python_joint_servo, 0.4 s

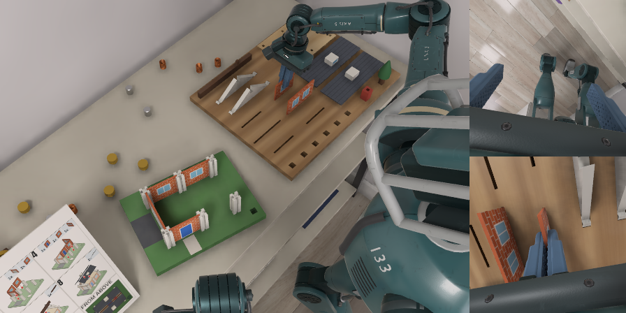R joints 74 99 -90 94 -79 69 -65, 325 -557 66, 10 14 -99, 83 -56 0, 3. L joints 103 52 -79 123 -71 103 -106, 349 187 261, 0 0 -100, 0 -100 0, 110. Torso joints 370. Base. Camera 295 368 1114, 10 -53 -84, -98 -18 0
right.servo_j([1.287, 1.737, -1.569, 1.642, -1.380, 1.212, -1.132])
right.gripper.move(0.003)
left.servo_j([1.801, 0.909, -1.382, 2.146, -1.244, 1.798, -1.854])
left.gripper.move(0.110)
torso.move(0.370)
base.move(0.000, 0.000, 0.000)

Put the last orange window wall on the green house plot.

right.servo_j([1.332, 1.762, -1.419, 1.727, -1.392, 1.392, -1.021])
right.gripper.move(0.000)
